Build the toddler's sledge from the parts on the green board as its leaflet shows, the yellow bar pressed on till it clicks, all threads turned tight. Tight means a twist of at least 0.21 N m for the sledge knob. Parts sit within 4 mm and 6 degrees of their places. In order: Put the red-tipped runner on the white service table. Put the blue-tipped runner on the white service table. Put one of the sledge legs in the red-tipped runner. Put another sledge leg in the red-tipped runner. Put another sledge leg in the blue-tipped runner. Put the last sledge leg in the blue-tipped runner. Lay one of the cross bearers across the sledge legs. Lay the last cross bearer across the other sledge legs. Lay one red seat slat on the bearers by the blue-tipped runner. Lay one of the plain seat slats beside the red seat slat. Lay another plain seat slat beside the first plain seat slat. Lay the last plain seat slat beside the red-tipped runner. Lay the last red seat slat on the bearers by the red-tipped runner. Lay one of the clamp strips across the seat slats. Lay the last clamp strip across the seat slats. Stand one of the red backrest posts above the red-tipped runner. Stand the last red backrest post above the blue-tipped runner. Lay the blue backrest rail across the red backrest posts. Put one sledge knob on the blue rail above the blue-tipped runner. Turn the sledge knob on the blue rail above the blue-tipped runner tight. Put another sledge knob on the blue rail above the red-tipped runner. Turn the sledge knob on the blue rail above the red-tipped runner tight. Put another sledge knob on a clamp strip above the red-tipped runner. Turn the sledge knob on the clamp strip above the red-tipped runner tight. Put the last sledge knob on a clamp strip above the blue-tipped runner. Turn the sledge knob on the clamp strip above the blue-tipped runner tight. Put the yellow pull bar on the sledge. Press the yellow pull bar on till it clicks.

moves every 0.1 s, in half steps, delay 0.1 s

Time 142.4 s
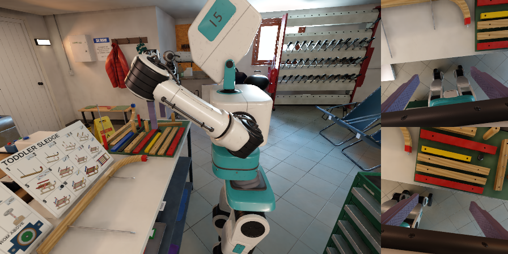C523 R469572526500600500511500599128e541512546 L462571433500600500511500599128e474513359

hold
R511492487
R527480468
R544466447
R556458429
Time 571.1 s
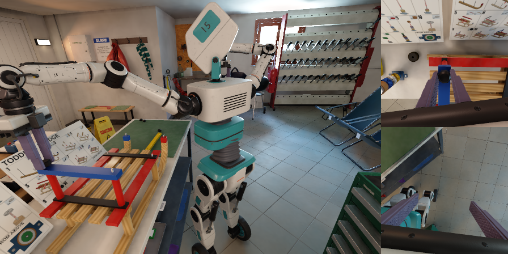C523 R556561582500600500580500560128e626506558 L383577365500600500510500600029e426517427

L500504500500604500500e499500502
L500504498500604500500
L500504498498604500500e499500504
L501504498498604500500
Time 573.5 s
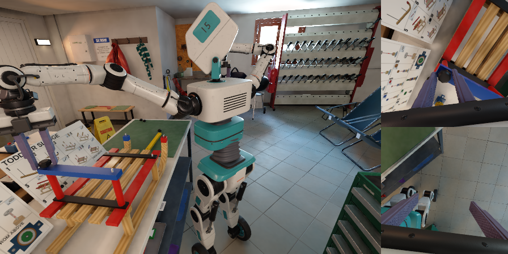C523 R556561582500600500580500560128e626506558 L383577365500600500582500557039e424519428

L500500500500392500500
L500500500500390502500e492512502
L500500500500390502500
L500498500500390500500
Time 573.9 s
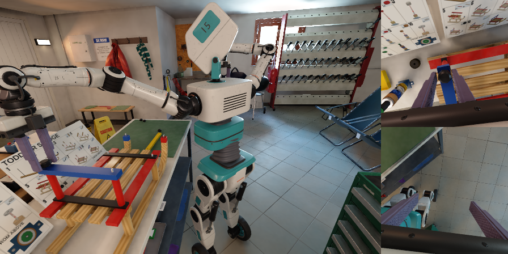C523 R556561582500600500580500560128e626507558 L383577365499600500512500599039e422522429

L500500500500392500500e492512500
L500502500500392500500
L500500500502390501500
L500500500502390501500e495510497
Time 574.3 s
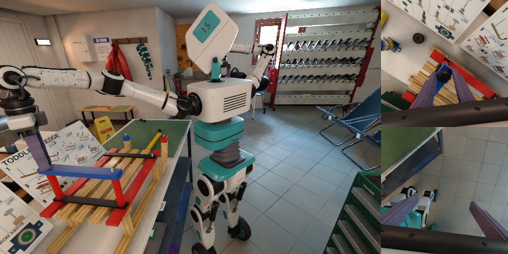C523 R556561582500600500580500560128e626506558 L383577365500600500426500568039e420526429

L500500500500392500500
L500500500500390500500
L500502500500390500500e498508499
L500502498500392500500
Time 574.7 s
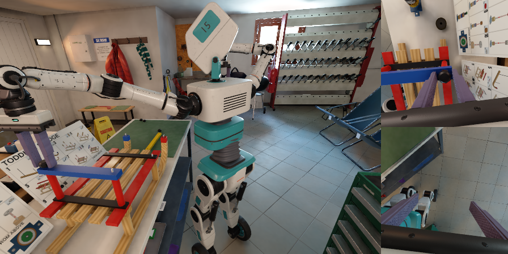C523 R556561582500600500580500560128e626506558 L383577365500600499400500500039e419528429

L500500500500392502500
L500500500500390502500
L500500500500390502500e498504499
L500500500500390500500
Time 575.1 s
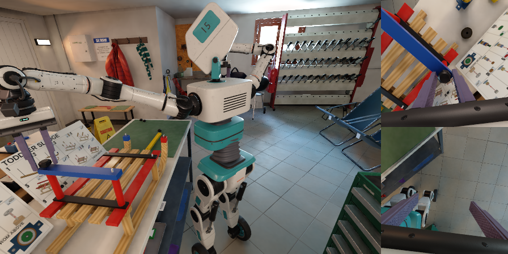C523 R556561582500600500580500560128e626506558 L383577365500600499433500425039e418530429

L500500500500390500500
L500500498500390500500
L500500500500392502500e498502499
L500500500500416502483
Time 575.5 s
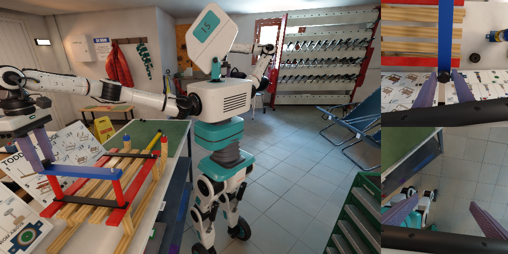C523 R556561582500600500580500560128e626507558 L383577365500600500512500401039e417532428

L498500500500460500500
L500500500
L500500500
hold
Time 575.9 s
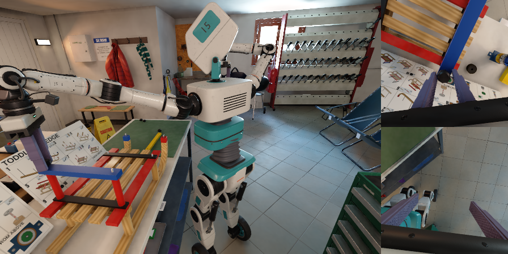C523 R556561582500600500580500560128e626506558 L383577365500600500539500408033e417533428

hold
hold
L500500500500500502492
hold
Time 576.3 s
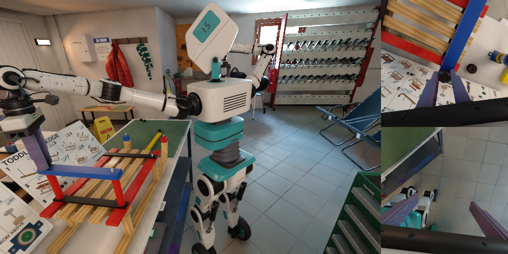C523 R556561582500600500580500560128e626506558 L383577365500600500539500408029e417532428

hold
L500500498500544500500e509480502
L500500498500588500500
L500500498500600500500e507484503
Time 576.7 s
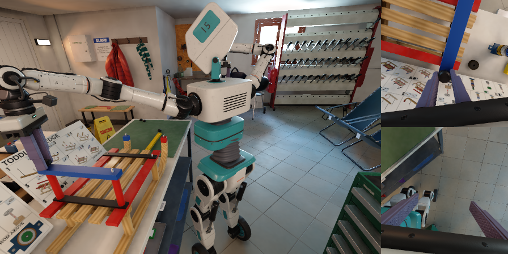C523 R556561582500600500580500560128e626506558 L383577365500600500516500401029e418531429

L500500498500600500500
L500500498500602500500
L500500498500602500500
L500500498500602500500e506488501
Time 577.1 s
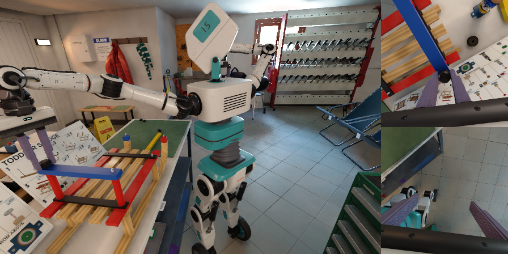C523 R556561582500600500580500560128e626506558 L383577365500600500442500418029e419528429

L501500498500602500500
L501500498500602500500e508486498
L500500498500602500500
L500500498500602500500
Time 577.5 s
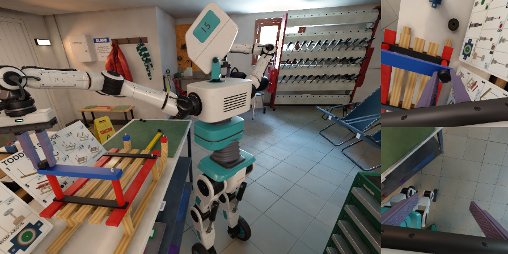C523 R556561582500600500580500560128e626506558 L383577365500600500401500484029e420526429

L500500498500602500500e508486498
L500500498500600500500
L500500498500600500500
L500500498500602500500e512484497
